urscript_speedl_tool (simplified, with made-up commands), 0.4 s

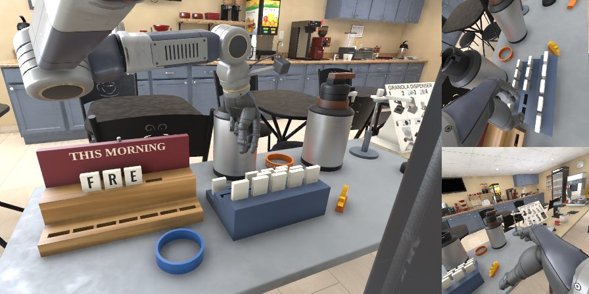R 475 124 370, -53 58 62, 58 -28 77, 96, tips 15 -12 123, 21 106 124, 4 106 125, -13 107 122, -28 104 102. L 66 235 561, -6 95 -32, -42 -31 -85, 30, tips 15 -24 124, 24 -69 125, 6 -69 126, -10 -40 66, -22 -39 59. Base. Camera 1173, 1 39 92, 100 -2 0

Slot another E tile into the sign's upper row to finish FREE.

right: speedl(in_tool([-0.001, 0.000, -0.001, 0.00, 0.00, 0.00]), a=5)
right: rq_move(0)
right: set_thumb([0.000, 0.000, 0.000])
right: set_index([0.000, 0.000, 0.000])
right: set_middle([0.000, 0.000, 0.000])
right: set_ring([0.000, 0.000, 0.000])
right: set_little([0.000, 0.000, 0.000])
left: speedl(in_tool([0.139, -0.073, 0.007, 0.11, 0.37, -1.09]), a=5)
left: rq_move(175)
left: set_thumb([0.000, 0.000, 0.000])
left: set_index([0.000, 0.000, 0.000])
left: set_middle([0.000, 0.000, 0.000])
left: set_ring([0.000, 0.000, 0.000])
left: set_little([0.000, 0.000, 0.000])
set_base([0.000, 0.000, 0.000])
